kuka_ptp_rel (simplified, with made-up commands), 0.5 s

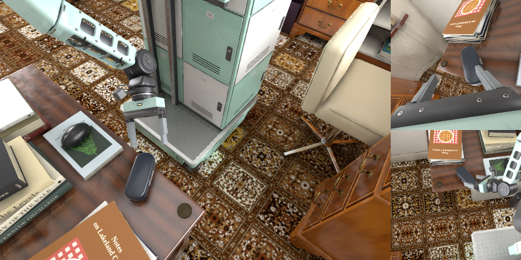R joints -16 82 36 126 1 -73 163, 525 277 121, 53 62 -57, 51 -77 -37, 90. Torso joints 559. Camera 718 592 674, -46 -35 -81, -64 77 3

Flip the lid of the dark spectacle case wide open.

PTP_REL {A1 3.21, A2 0.90, A3 -2.17, A4 -3.89, A5 -1.77, A6 8.51, A7 -0.13}
